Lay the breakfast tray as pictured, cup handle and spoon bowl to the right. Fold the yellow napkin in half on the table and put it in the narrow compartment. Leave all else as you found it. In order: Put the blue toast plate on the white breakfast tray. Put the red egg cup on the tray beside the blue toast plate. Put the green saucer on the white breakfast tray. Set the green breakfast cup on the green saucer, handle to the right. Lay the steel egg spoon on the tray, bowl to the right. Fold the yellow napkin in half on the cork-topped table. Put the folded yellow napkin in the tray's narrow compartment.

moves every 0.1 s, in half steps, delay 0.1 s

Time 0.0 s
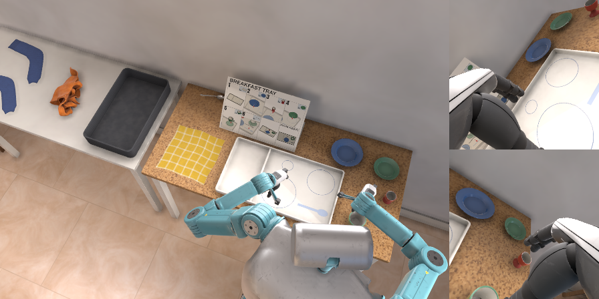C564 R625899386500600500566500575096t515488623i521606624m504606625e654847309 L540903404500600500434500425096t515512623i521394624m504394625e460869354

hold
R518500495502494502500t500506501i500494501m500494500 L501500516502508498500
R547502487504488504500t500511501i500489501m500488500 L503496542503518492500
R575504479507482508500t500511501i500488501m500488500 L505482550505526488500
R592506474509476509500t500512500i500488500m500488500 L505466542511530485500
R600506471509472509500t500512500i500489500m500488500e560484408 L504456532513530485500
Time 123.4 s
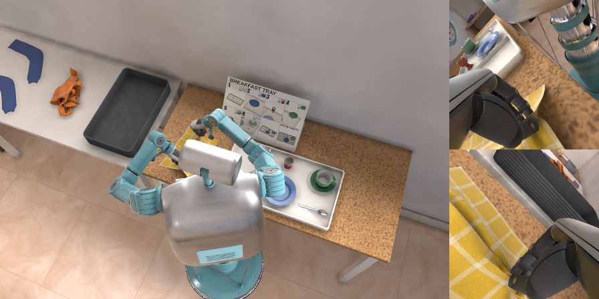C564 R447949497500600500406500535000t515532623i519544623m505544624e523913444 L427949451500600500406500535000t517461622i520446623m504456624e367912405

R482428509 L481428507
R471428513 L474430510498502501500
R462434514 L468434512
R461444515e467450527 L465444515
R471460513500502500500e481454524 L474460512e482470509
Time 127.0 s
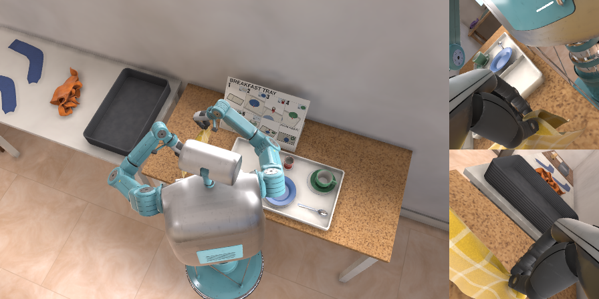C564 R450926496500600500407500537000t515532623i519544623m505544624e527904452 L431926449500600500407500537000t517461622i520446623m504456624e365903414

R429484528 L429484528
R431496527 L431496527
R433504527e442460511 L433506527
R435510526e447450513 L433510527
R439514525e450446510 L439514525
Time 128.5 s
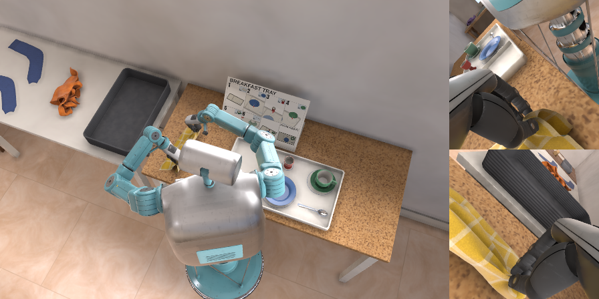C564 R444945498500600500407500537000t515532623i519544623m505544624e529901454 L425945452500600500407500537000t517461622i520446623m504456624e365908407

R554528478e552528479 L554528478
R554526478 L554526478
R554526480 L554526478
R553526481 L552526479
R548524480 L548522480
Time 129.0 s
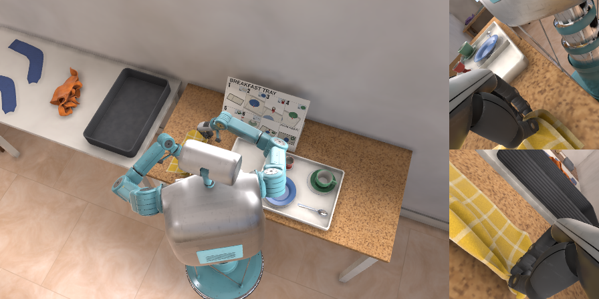C564 R457952493500600500407500537000t515532623i519544623m505544624e540906449 L438952446500600500407500537000t517461622i520446623m504456624e370913407

R544520482 L544520480
R541516483 L541516483
R537514484 L537514484
R534512488 L536512487
R532512488 L531510486
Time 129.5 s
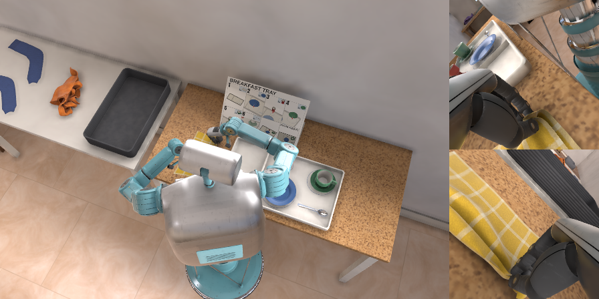C564 R468956488500600500407500537000t515532623i519544623m505544624e552909444 L450957442500600500407500537000t517461622i520446623m504456624e376918407

R519506493 L518506491
R508502497
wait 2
Rm500497499 L500500500m500503498
R500498500t502509498i501500500m499505501 L500498500t499497499i500500499m500495500
Rt501497500i502518503m499517502 Lt498510502i501488502m500484502
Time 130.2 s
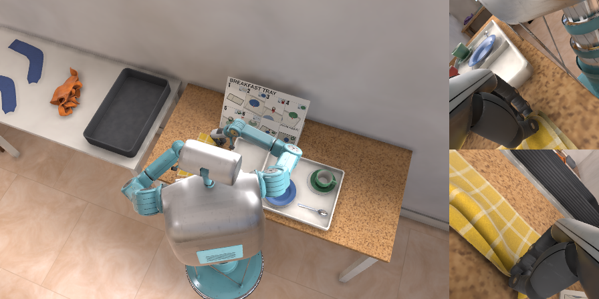C564 R472957487500600500407500537000t515532623i519544623m505544624e556909442 L453958440500600500407500537000t518461622i520446623m504457624e379919407

R501496502t500488501i502524502m499527502 L500496500t498519502i501481502m499473502
Rt500484501i501527500m499521501 Lt498520502i500482501m500476501
R500498500t500489501i500518500m500516500 L501496502i500490501m500484500
R499498498i500509500 Li500496500m501492500
R500496500 L500496500
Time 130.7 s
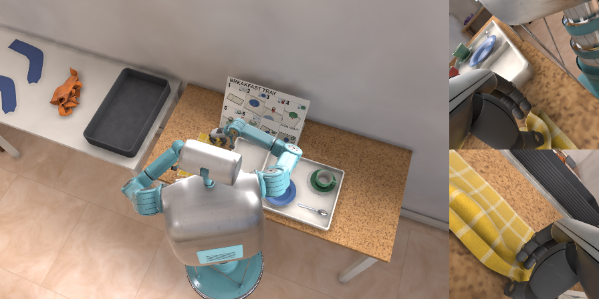C564 R472957487500600500407500537038t515520624i521573625m504572625e556909442 L453957440500600500407500537038t515480624i521426625m504428625e379919407

R500496500 Lm500499500
R498494501 L500494500
R496480501 L498480501
R492464503 L492464503
R480456509 L477456508
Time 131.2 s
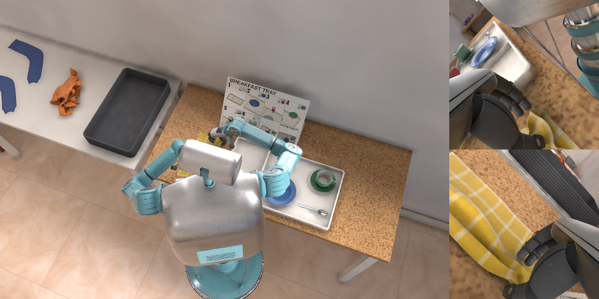C564 R471953487500600500407500537040t515519624i521574625m504575625e556907443 L453953440500600500407500537041t515481624i521425625m504426625e378918409

R464458518 L461458515
R446476526 L441476520
R433492533 L429494522
R428500537 L424502524
R430502536 L423504522
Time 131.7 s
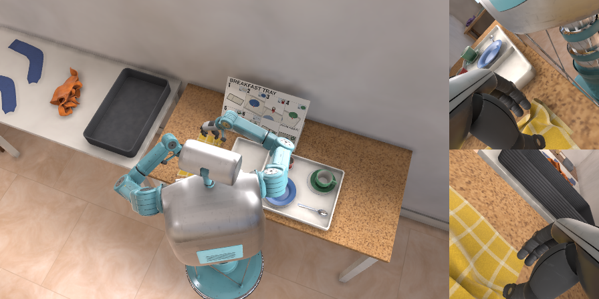C564 R460946492500600500407500537040t515519624i521574625m504575625e545905449 L441947444500600500407500537041t515481624i521425625m504426625e371913408

R439504531 L433504520
R451502524 L446502516
R473500514 L469500509
hold
R500500500
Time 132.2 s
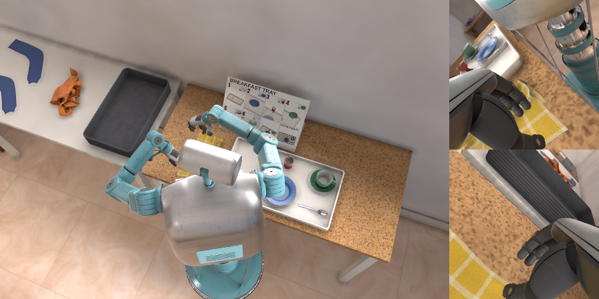C564 R446947500500600500407500537040t515519624i521575625m504575625e529902453 L425947449500600500407500537041t515481624i521425625m504426625e363909405

hold
hold
hold
R500520500t500503500i500499500m500499500 L498520501
R500538500t500508499i500496499m500497499 L494538502
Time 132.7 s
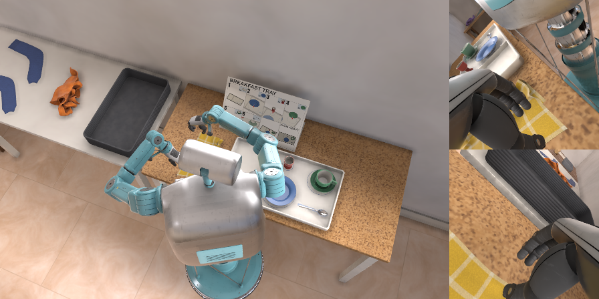C564 R446947500500600500407500537040t515519624i521575625m504575625e529902453 L425947449500600500407500537041t515481624i521425625m504426625e363909405

R499538498t500503500i500498500m500499500 L494540502
R502532499t500507499i500495499m500497499 L496532501
R502524499t500497500i500500501m500499500 L498524501
R502520499 L496520501
R500518500m500501501 L498518501
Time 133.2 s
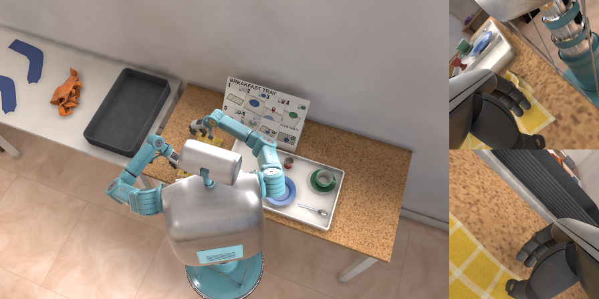C564 R446957500500600500407500537033t515523624i521571626m504572625e527905451 L424957450500600500407500537041t515481624i521425625m504426625e365911403

R499518498i500501500 L500518500
R499512498
hold
L498506501t500499500
Rt500500501
Rt500502501i500497500m500497500 Lt500497500i500502500m500502500
Rt500504501i500495500m500495500 Lt500495500i500504500m500504500
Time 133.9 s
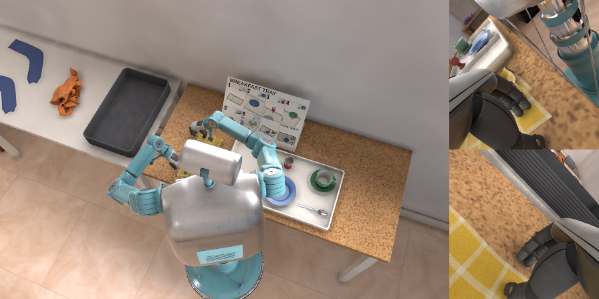C564 R446959499500600500407500537036t515521624i521572625m504572626e527906450 L424959449500600500407500537040t515481624i521426625m504426625e365912403

Rt500505500i500495500m500494500
Rt500507500i500495500m500494500 Lt500495500i500504500m500505500
Ri500495500m500494500 Lt500495500i500505500m500504500
Rt500508500i500494500m500494500 Lt500495500m500504500
Rt500503499i500494500m500494500 Lt500494500i500501500m500505500
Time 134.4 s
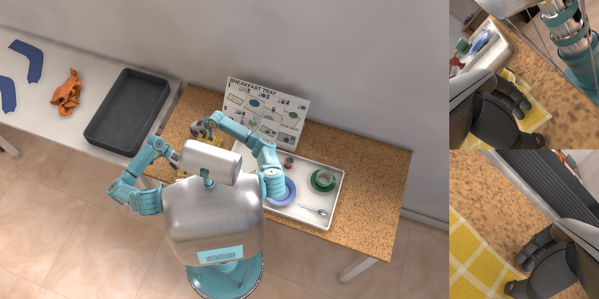C564 R446958499500600500407500537024t515524626i521563626m504563626e527906450 L424958449500600500407500537033t515478625i521427626m504433625e365912403

Ri500494500m500494500 Lt500494500
Ri500494500m500494500 Lt500494500m500505501
Ri500494499m500494499 Lt500493499m500505500
Ri500494500m500494500 Lt500493500m500505500
Ri500494500m500495500 Lt500493499m500506499
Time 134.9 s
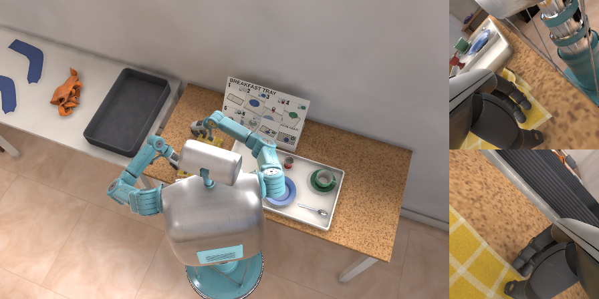C564 R446958499500600500407500537017t515523625i521555625m504554625e527906450 L424958450500600500407500537027t515474625i522426626m504438626e365912403

Ri500495500m500495500 Lt500494500m500506500
Rt500504500i500495499 Lt500493499m500505500
Rt501512498i499494498m500497499 Lm500505500
Rt502520495i499490496m500496497 L499508498t500492499m500506500
Rt502525493i498488495m500494497 Lm500506500
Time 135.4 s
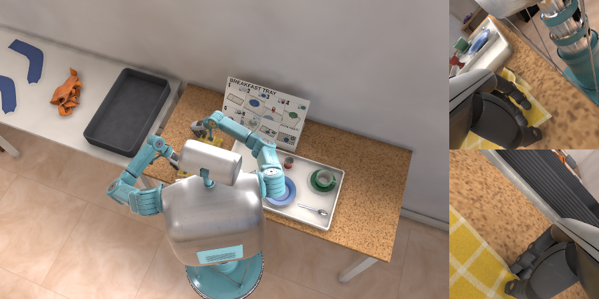C564 R446959499500600500407500537001t515531624i521545624m504547624e527906450 L424958450500600500407500537019t515471625i522426626m504447626e365912403

Lt500492499m500506500
Lt500491499m500502499
Ri502490496m500497499 Lt500493499
Rt503516495 Lt500495500i500499500
Rt503517495 Lt500495500
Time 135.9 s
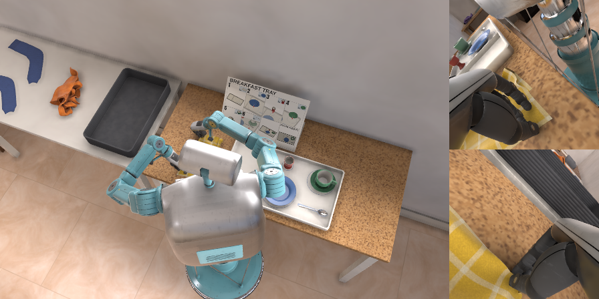C564 R446959499500600500407500537000t514533623i518545624m504544623e527906450 L424958450500600500407500537009t515462625i521426626m504450625e365912403

R501502502i502490495m501497499 Lt500494500
Lt500493499
Lt500493499
Rt503519494 Li500501500
Lt501491496i499506499m500502499
Rm500496498 Lt501483493i499510498m501505498
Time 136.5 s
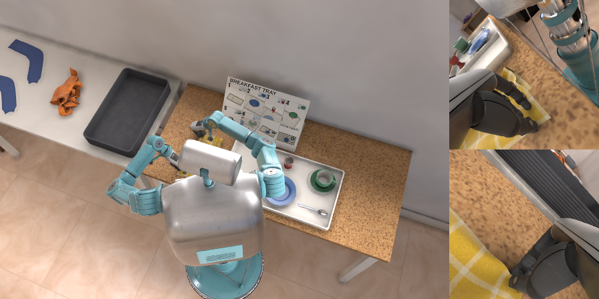C564 R446959499500600500407500537000t514533624i518543623m505544624e527906450 L423958450500600500407500537006t515459626i521427626m504450625e365912403

Lt502479491i499512497m501506497
hold
Lt500491496
Li500505499
R503506501 L498506501
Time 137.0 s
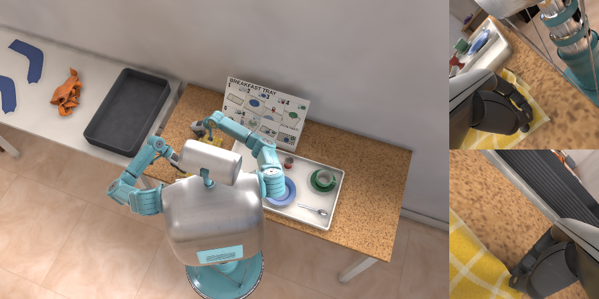C564 R446959499500600500407500537000t514533624i518543623m504544624e527906450 L424959449500600500407500537000t517445620i520435624m505454623e365912403

Lt498508504i501500501m499499502
hold
R501508502 L498508501i500500502
Li500501501
Li500502501
Li500503500
Li500504500
Li500504500
Li500501500m500499501
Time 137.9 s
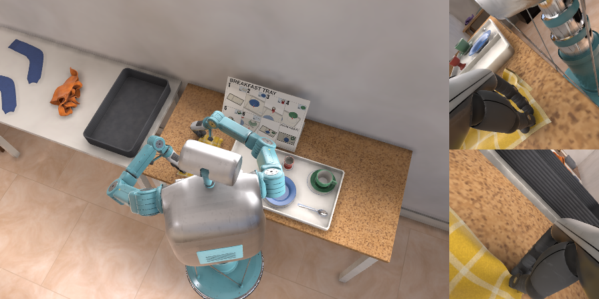C564 R446959499500600500407500537000t514533624i518543623m504544624e526906450 L424958449501600499407501537000t517451623i521437626m504455624e365912403

Lt499497498i500505498m500502499
Lt500490495i500509497m501504498
Lt500487494i500512497m501505498
Li499511497m501504498
hold
Lm500503498
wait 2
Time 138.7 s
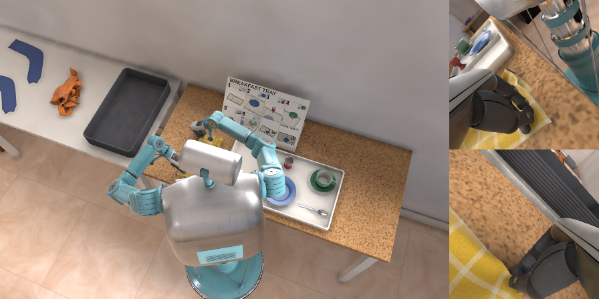C564 R446959499500600500407500537000t514533624i518543623m504544624e526906450 L424959449501600499407501537000t517447622i521438625m505457624e365912403

hold
R503506501 L492508503
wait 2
R501504502 L494506502i500511496
R501502502 L494504502
R501498502 L494500502
R503488501 L496490501
R500476500 L498478501
R500466500 L500466500
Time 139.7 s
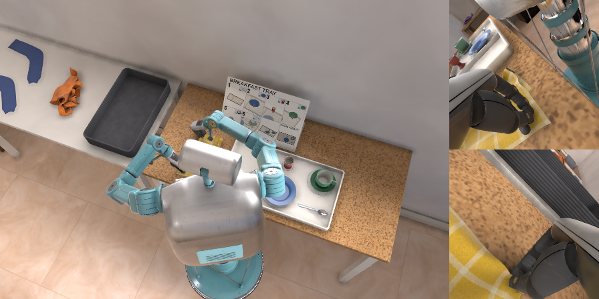C564 R446958499500600500407500537000t514533624i518543623m504544624e527906450 L424958450500600500407500537000t517447622i521438625m505457623e365912403

R500464500 L500464500
R500476500 L500478500
L500492500t500494497i499508498m500497500
Lt499503500i500502500m500495501
Lt499507501i500500501m500494501
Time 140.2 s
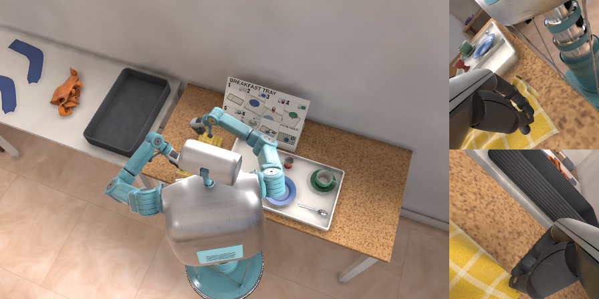C564 R446951499500600500407500537000t514533624i518543623m504544624e528904452 L424951450500600500407500537000t517447622i521438625m505457623e364910404

Lt498506501
hold
Lt498511503i500497500m499491503
Lt498524503i500490500m499484503
Lt498529502i500486500m499473502
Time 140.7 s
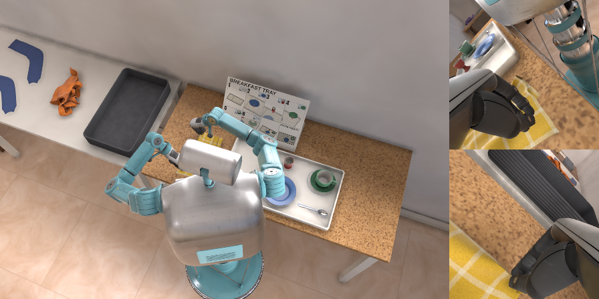C564 R446951499500600500407500537000t514533624i518543623m504544624e528904452 L423951450500600500407500537000t517452622i521437626m505452624e364910404

Lt499524500m500480500
Lm500486499
hold
Lt500501500m500497500
hold
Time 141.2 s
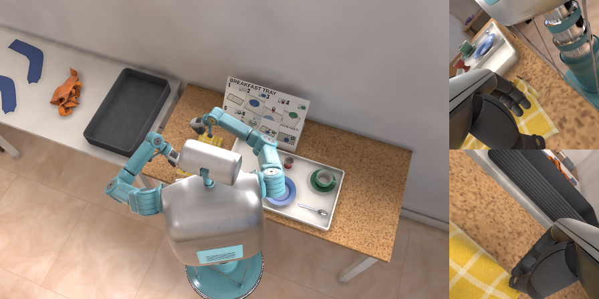C564 R446951499500600500407500537000t514533624i518543623m504544624e528904452 L423951450500600500407500537044t515483624i521424626m504425625e364910404

hold
L500502500
L501516504499500496500
L501528508498500494500
L501528508
L500522506499500498500
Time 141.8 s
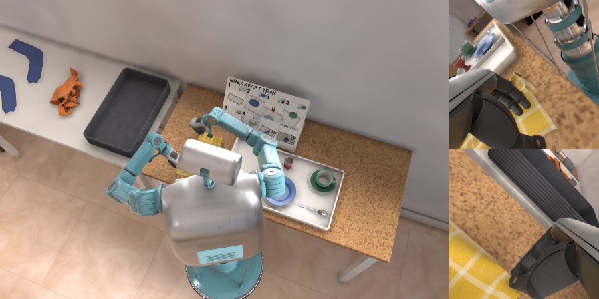C564 R446951499500600500407500537000t514533624i518543623m504544624e528904452 L424955451503600499407503537044t515482624i521424626m504424625e365911404

L501520502
L500518500
L500512500
L500508500
Lt500501500
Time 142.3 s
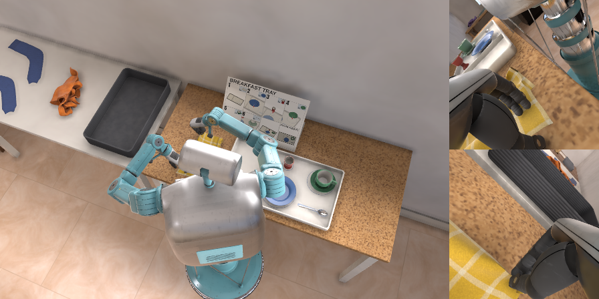C564 R446951499500600500407500537000t514533624i518543623m504544624e528904452 L424958451503600499407503537044t515482624i521424626m504424625e366912404

hold
Lt500498500i500504499m500503500
R501500502 Lt500496500i500506499m500505500
Li500506500
Li500504500m500505500
Li500504500m500505500
Li500505500m500505500
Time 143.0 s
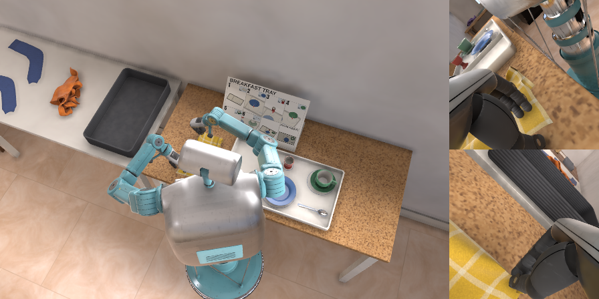C564 R446951499500600500407500537000t514533624i518543623m504544624e528904452 L424958451502600499407502537036t516481624i521430625m504430625e366912404

Lt499501500m500505500
Li500505500m500505500
Li500505500m500505500
Li500505500m500505500
Li500506500m500505500
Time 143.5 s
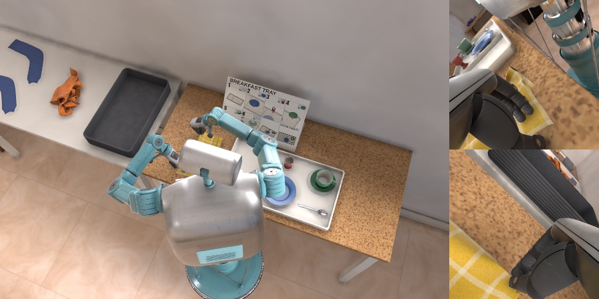C564 R446951499500600500407500537000t514533624i518543623m504544624e528904452 L424958451502600499407503537031t516482624i521436626m504437625e366912404

Li500507500m500505500
Li500503499m500505500
Lm500505500
Li500501499m500505500
Lm500505500
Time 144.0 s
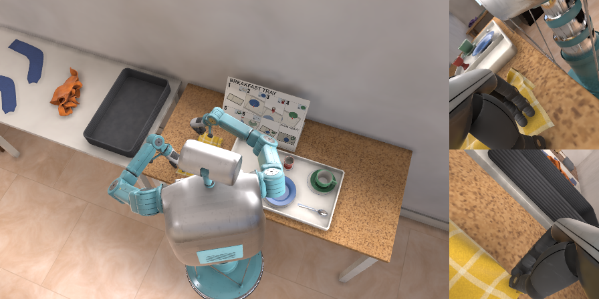C564 R446951499500600500407500537000t514533624i518543623m504544624e528904452 L424958451503600499407503537025t515482624i521440626m504444625e366912404

Lm500506500
Lt500493500i500503499m500502499
Lt501486499i499508498m501504498
Lt501480496i499512496m501506496
Lt501480496i499511496m501506497
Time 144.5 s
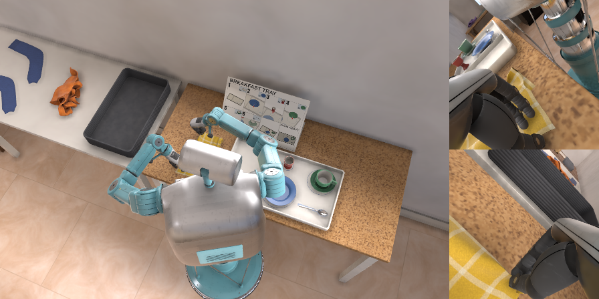C564 R446951499500600500407500537000t514533624i518543623m504544624e528904452 L424958451503600499407503537019t515479624i521443625m504449625e366912404

Lt501481495i500508497m500505498
Lt501489498i500504499
Li500504500m500503500
Lt501493498i499505499m500504500
Lt501492498i499507499m500504500
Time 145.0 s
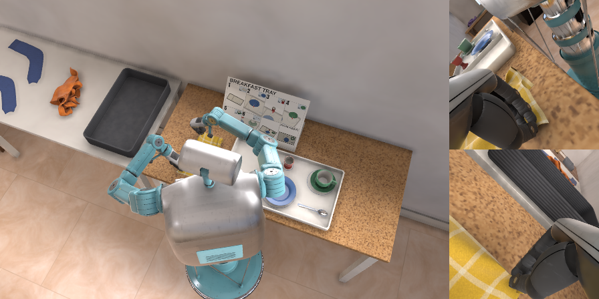C564 R446951499500600500407500537000t514533624i518543623m504544624e528904452 L424959451503600499407503537000t516463621i521452622m505455622e366912404

Lt501491497i499507498
Lt501490497i500508497
Lt501489497i500508497
hold
L500506500
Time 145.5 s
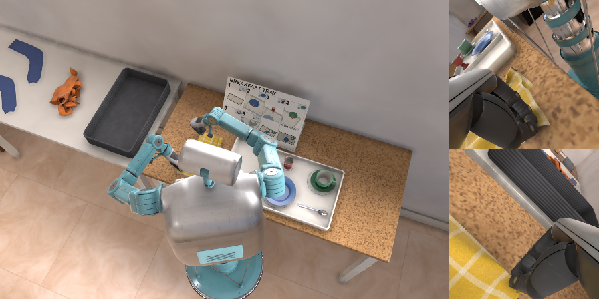C564 R446951499500600500407500537000t514533624i518543623m504544624e528904452 L424959451503600498407503537000t515463622i521454624m504457623e366912404

Lt502488496i498508496
hold
hold
L501508502i500509496
hold
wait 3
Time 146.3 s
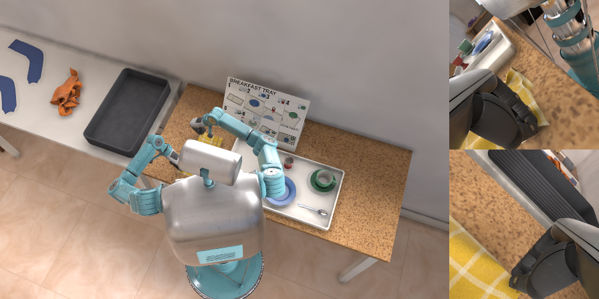C564 R446951499500600500407500537000t514533624i518543623m504544624e528904452 L424959451503600498407503537000t515462622i520454624m504458623e366912404

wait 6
L500506500
hold
hold
L500504500
hold
hold
L500500500
L500498500
L500488500
L500476500
L500466500
L500464500
L500476500
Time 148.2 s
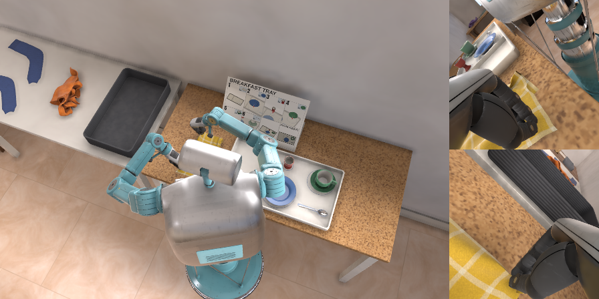C564 R446951500500600500407500537000t514533624i518543623m504544624e528904452 L424954451503600498407503537000t515462622i520454624m504457623e365911404

Li500508496m500498499
hold
Lt502489496
Lt501493498i499506497m500499500
Lt501501500i500497500m500492502
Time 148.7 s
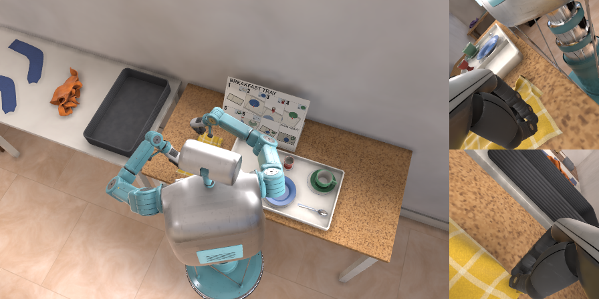C564 R446951500500600500407500537000t514533624i518543623m504544624e528904452 L424951451503600498407503537000t515461622i522453624m504455623e365910405

Lt500514502i501482503m499481503
Lt500522502i502472502m500470504
Lt499521502i500475501m500479501
Li499484499m501486499
Lt500505500
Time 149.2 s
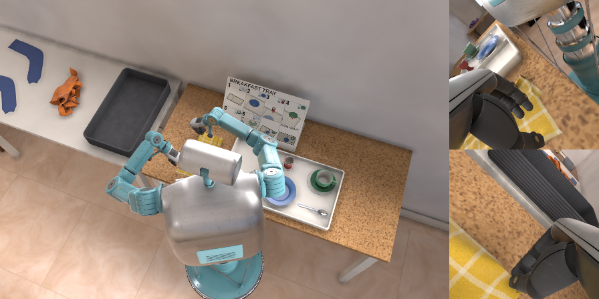C564 R446951500500600500407500537000t514533624i518543623m504544624e528904452 L424951451503600498407503537043t514483624i522425626m504426626e365910405

Lt501501500i499498500
Li499500500
hold
L502502499
L510514498501500502500
L519526495501500504500
L519528495
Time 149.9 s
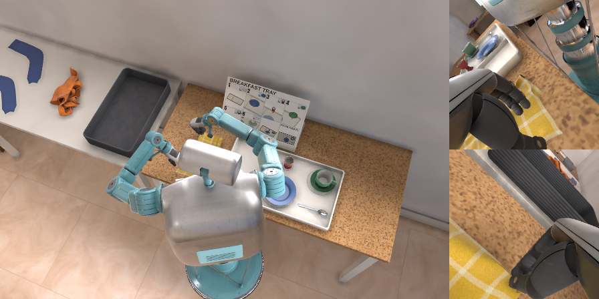C564 R446951500500600500407500537000t514533624i518543623m504544624e528904452 L425952451502600499407503537046t515484624i521423626m504423625e365910405

L516524496501500502500
L508522497
L504520499
L502512499
L500508500
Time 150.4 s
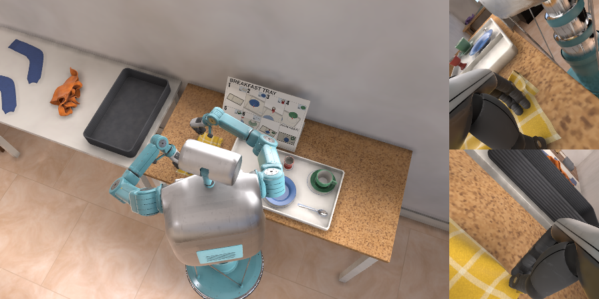C564 R446951499500600500407500537000t514533624i518543623m504544624e528904452 L428958450501600499407501537046t516484624i521423625m504423625e368913405

hold
Lt499499500i500499500
Lt499497500i500503500m500502500
L500510500t500491500i500508500m500508500
Lt500488500i500512500m500512500
Li500506500
Lt500488499i500500499m500505500
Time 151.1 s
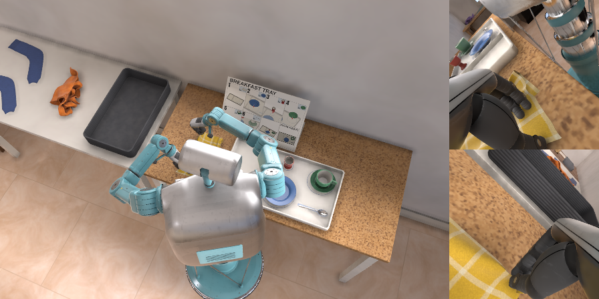C564 R446951499500600500407500537000t514533624i518543623m504544624e528904452 L428958450501600499407501537038t516481625i521425626m504432625e368913405

Lt500494499i500507499m500501500
Lt500488497i499512498m500502499
Lt501482495i499516497m500504498
Lt501482495i499516496m500505498
Lt501489497m500504499
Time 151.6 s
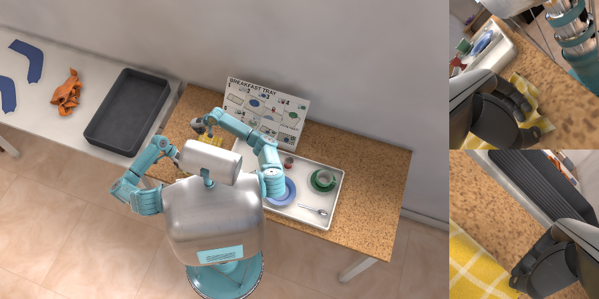C564 R446951499500600500407500537000t514533624i518543623m504544624e528904452 L429959450501600499407502537012t516464621i521434624m505438623e368913405

Lt500494499i500511498m500503500
Lm500503500
Lt500497500i500508499m500503500
Lt500499501m500503500
Lt499503501i500505499
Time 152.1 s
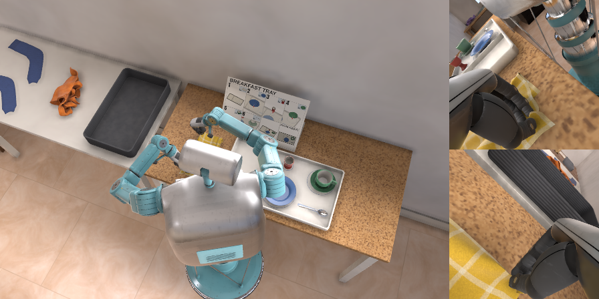C564 R446951499500600500407500537000t514533624i518543623m504544624e528904452 L429959450502600499407502537001t517458620i521440624m505443623e368913405

Lt499505502i500504500m500501501
Lt499506502i500503500m500500501
Lt500505502i500502500m500499501
hold
Lt500503501i500501500
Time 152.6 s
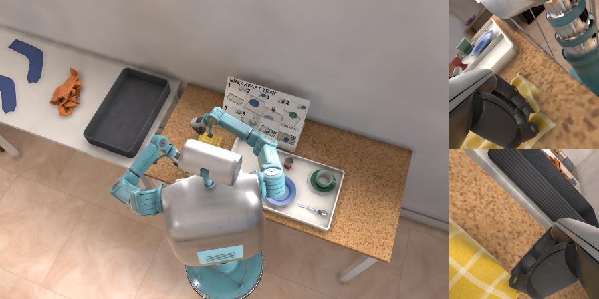C564 R446951499500600500407500537000t514533624i518543623m504544624e528904452 L429959450502600499407502537009t516465623i521440625m505443624e368913405

Li500502500
Lt500496499i500505499m500502500
Lt501489497i500509497m500504499
Lt501486495i499512496m500505498
Lt501489496m500504498
Li499511497m500503499
L494510502
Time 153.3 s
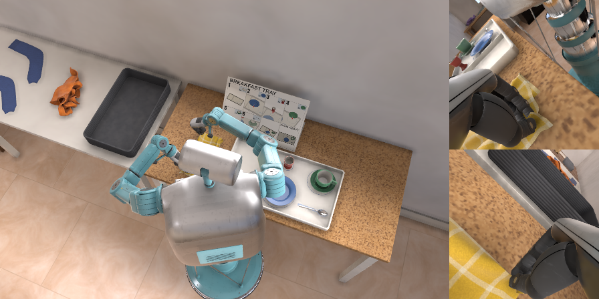C564 R446951499500600500407500537000t514533624i518543623m504544624e528904452 L429959450502600499407502537000t516457621i520443624m504447623e368913405

Lt501492497m500503499
Li500511496m500503499
Lt501491497m500503499
hold
Lm500503499
Li499512496
Lt500491497m500503499
Lm500503499
Lt500490497
Lt500489496m500504499
Li499513496
Li499513495
L494510500m501504498
Lt501488495i498514495
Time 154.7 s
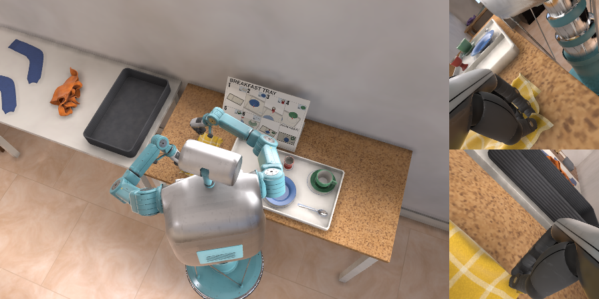C564 R446951499500600500407500537000t514533624i518543623m504544624e528904452 L429958450502600499407502537000t516458622i522444625m504450624e368913405

L493508498
L494504500
L494494502m500504498
L494480502
L498466501
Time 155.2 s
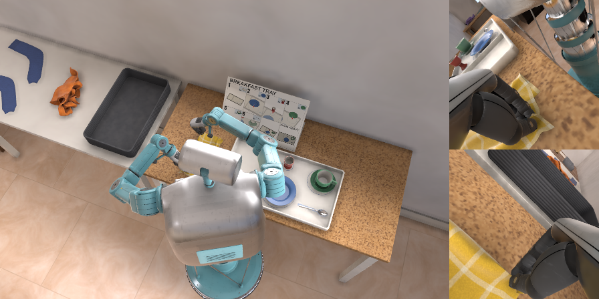C564 R446951500500600500407500537000t514533624i518543623m504544624e528904452 L428957450501600499407501537000t516458622i520444626m504450624e368913405

L500462500t501487495m500504498
L500476500
L500492500
hold
hold
hold
